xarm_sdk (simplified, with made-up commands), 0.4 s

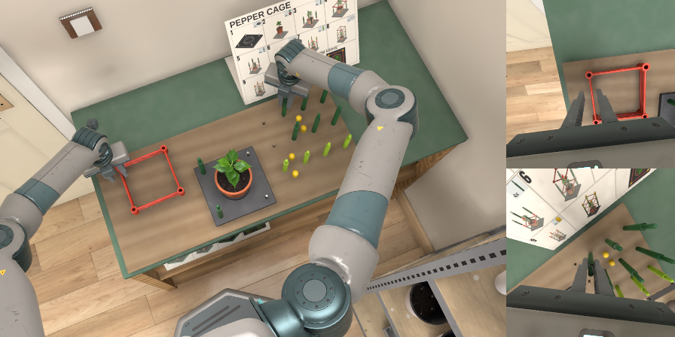R 595 -564 114, 0 0 -100, -82 -57 0, 14. L 677 -21 81, 0 0 -100, -15 -99 0, 30. Base. Camera 114 -140 1428, 26 -16 -95, -54 -84 0
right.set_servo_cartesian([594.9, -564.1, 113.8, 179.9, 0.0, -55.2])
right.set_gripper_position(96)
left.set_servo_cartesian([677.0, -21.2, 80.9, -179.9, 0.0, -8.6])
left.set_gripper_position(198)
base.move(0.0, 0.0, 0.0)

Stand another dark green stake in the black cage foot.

right.set_servo_cartesian([576.5, -506.9, 170.1, 179.9, 0.1, -55.3])
right.set_gripper_position(4)
left.set_servo_cartesian([677.0, -20.7, 81.1, -180.0, 0.0, -8.6])
base.move(-0.1, 0.0, 0.0)
